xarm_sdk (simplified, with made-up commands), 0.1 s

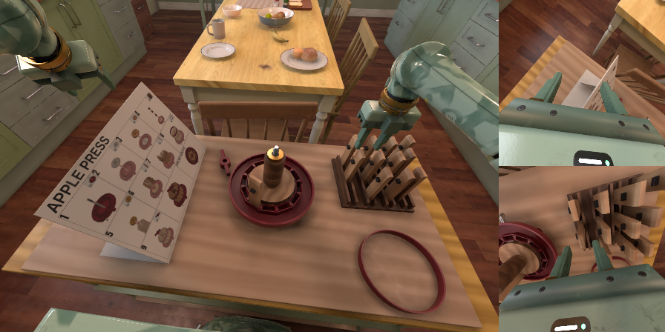R 587 -262 195, -1 2 -100, 4 -100 -2, 40. L 557 424 334, 52 24 -82, 43 -90 1, 72. Base. Head 7 52. Camera 162 9 597, 62 7 -79, 12 -99 0
right.set_servo_cartesian([587.1, -261.8, 195.1, -179.1, 0.6, 2.4])
right.set_gripper_position(306)
left.set_servo_cartesian([557.1, 424.1, 334.0, 179.5, -34.9, 25.6])
left.set_gripper_position(558)
base.move(0.0, 0.0, 0.0)
head.move(6.8, 51.7)

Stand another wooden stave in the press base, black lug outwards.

right.set_servo_cartesian([587.5, -261.7, 192.5, -179.5, 0.1, 2.4])
left.set_servo_cartesian([556.8, 424.1, 334.2, 179.5, -34.9, 25.6])
base.move(0.1, 0.0, 0.0)
